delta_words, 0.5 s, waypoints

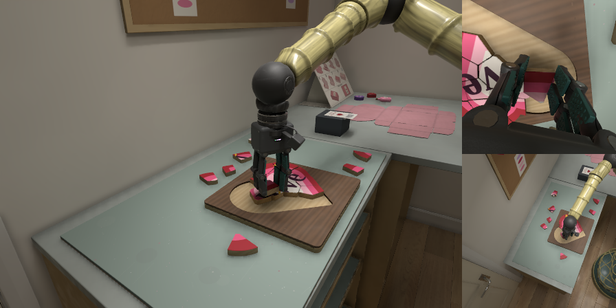R 80 335 591, -1 100 0, -94 -1 -34, 40. Camera 417, -2 40 92, 100 4 0

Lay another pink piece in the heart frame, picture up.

R right 77 down 4 near 20 cw 22 tipright 1 close 10
